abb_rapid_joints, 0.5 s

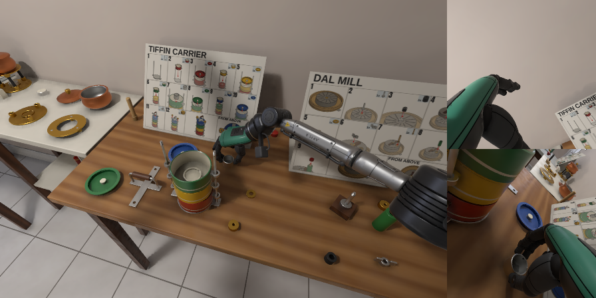R joints 61 24 -68 67 -92 51 130, 564 -15 28, 7 7 -99, 25 96 9, 30, tips 16 23 124, 24 68 125, 6 68 125, -10 40 60, -21 40 55. L joints 76 56 -26 102 60 -73 19, 577 296 527, 56 -10 -82, -81 15 -57, 96, tips 15 19 119, 21 -109 123, 4 -113 122, -12 -113 118, -28 -111 97. Torso joints 304. Base. Head 0 42. Camera 112 0 541, 70 0 -72, 0 -100 0
T_ROB_R: MoveAbsJ [60.6,24.1,-68.3,66.8,-91.9,50.7,130.5], vmax, fine, tool0;
T_ROB_R: g_MoveTo 29.9;
T_ROB_R: Set_thumb [15.6,23.1,124.5];
T_ROB_R: Set_index [23.7,68.4,125.3];
T_ROB_R: Set_middle [6.2,67.6,125.3];
T_ROB_R: Set_ring [-9.8,39.8,60.1];
T_ROB_R: Set_little [-21.3,39.7,54.8];
T_ROB_L: MoveAbsJ [75.8,56.2,-25.9,102.0,59.6,-72.6,19.0], vmax, fine, tool0;
T_ROB_L: g_MoveTo 96.0;
T_ROB_L: Set_thumb [14.6,18.9,119.2];
T_ROB_L: Set_index [20.6,-109.0,122.8];
T_ROB_L: Set_middle [3.7,-113.3,121.8];
T_ROB_L: Set_ring [-12.5,-113.5,117.6];
T_ROB_L: Set_little [-28.1,-111.4,97.1];
Set_torso [303.9];
Set_base [0.0,0.0,0.0];
Set_head [0.0,42.1];

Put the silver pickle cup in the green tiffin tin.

T_ROB_R: MoveAbsJ [63.3,26.4,-68.0,72.1,-92.5,53.3,135.5], vmax, fine, tool0;
T_ROB_R: g_MoveTo 15.2;
T_ROB_R: Set_thumb [15.6,32.1,122.5];
T_ROB_R: Set_index [23.4,65.8,124.9];
T_ROB_R: Set_middle [6.2,63.2,123.7];
T_ROB_R: Set_ring [-9.7,41.3,56.7];
T_ROB_R: Set_little [-21.6,41.5,51.2];
T_ROB_L: Set_thumb [14.7,19.0,119.1];
T_ROB_L: Set_index [21.0,-112.6,120.6];
T_ROB_L: Set_middle [3.8,-113.5,121.7];
T_ROB_L: Set_little [-28.1,-111.6,97.0];
Set_base [0.2,0.1,0.0];
